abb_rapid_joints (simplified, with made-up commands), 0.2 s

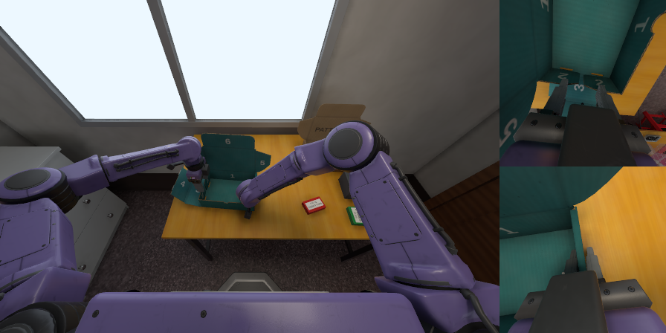R joints 107 -5 38 97 -99 -60 136, 506 -28 787, 54 -13 -83, -8 -99 11, 17. L joints 88 46 74 95 -67 -87 -19, 512 206 842, -1 0 -100, -100 8 1, 55. Torso joints 746. Base. Head 0 52. Camera 117 -1 1456, 62 0 -78, 0 -100 0
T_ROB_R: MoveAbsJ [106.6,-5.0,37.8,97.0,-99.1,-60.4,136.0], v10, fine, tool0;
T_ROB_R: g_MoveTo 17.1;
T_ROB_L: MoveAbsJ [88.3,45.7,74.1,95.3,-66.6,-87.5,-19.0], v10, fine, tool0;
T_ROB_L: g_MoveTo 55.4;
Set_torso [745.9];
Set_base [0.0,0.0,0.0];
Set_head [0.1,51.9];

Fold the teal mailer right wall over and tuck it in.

T_ROB_R: MoveAbsJ [104.4,-8.5,34.9,95.1,-103.8,-63.2,142.0], v80, fine, tool0;
T_ROB_R: g_MoveTo 9.9;
T_ROB_L: MoveAbsJ [87.2,44.7,73.9,93.3,-66.0,-87.3,-20.3], v40, fine, tool0;
T_ROB_L: g_MoveTo 57.0;
Set_torso [743.7];
